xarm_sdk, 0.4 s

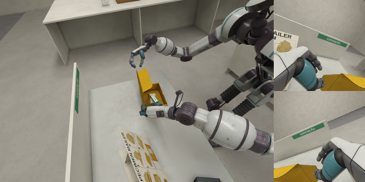R 815 -219 223, 15 81 -57, 99 -17 1, 28, tips 21 34 153, 30 82 154, 6 82 154. L 816 202 221, 15 -80 -58, -98 -18 -1, 28, tips 21 -34 153, 30 -82 155, 6 -82 155. Base. Camera 913 740 904, -5 -70 -71, -98 15 -8
right.set_servo_cartesian([814.8, -218.5, 223.4, 179.0, -55.2, 81.0])
right.set_gripper_position(199)
right.move_thumb(21.3, 33.8, 153.0)
right.move_index(29.8, 82.2, 154.2)
right.move_middle(6.0, 82.0, 154.3)
left.set_servo_cartesian([816.2, 201.8, 220.7, -179.4, -54.8, -80.1])
left.set_gripper_position(200)
left.move_thumb(21.1, -34.0, 153.1)
left.move_index(30.0, -82.5, 154.9)
left.move_middle(5.6, -82.3, 154.6)
base.move(0.0, 0.0, 0.0)

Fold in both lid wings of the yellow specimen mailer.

right.set_servo_cartesian([824.0, -189.9, 202.2, 179.8, -54.8, 80.4])
right.set_gripper_position(202)
right.move_thumb(21.6, 33.4, 152.8)
right.move_index(29.7, 82.5, 154.0)
right.move_middle(6.0, 81.9, 154.3)
left.set_servo_cartesian([825.0, 173.7, 201.8, -179.5, -54.8, -80.0])
left.move_thumb(21.2, -34.4, 153.2)
left.move_index(30.0, -82.2, 154.1)
base.move(0.0, 0.1, 0.0)
